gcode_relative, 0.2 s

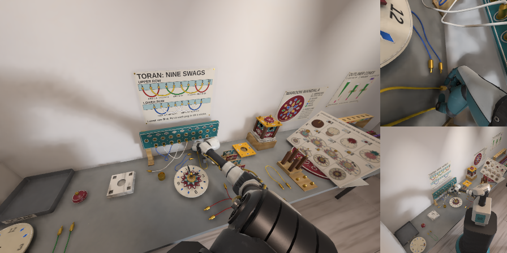R 477 -578 12, 16 -40 -90, 93 36 0, 13, tips 18 27 106, 17 67 108, 7 43 75, -10 40 66, -21 39 60. Base. Head -45 35. Camera 57 -68 717, 58 -58 -58, -71 -71 0

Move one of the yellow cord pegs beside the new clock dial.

G91 G1 X5.5 Y-1.0 Z-4.9 A-0.1 B0.1 C-0.4 S13.7
